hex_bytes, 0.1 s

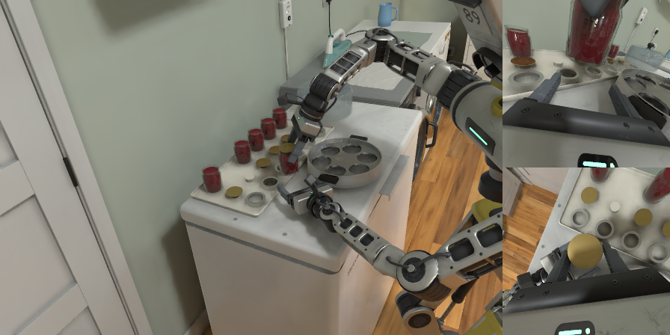R 48 618 1030, -47 88 -4, -9 0 100, 59. L 57 722 1022, -40 9 91, 92 0 40, 90. Base. Camera 1619, -6 54 84, 99 10 0

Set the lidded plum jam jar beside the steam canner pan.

7597D38CA8298067A89048008008008008008002E9800800800
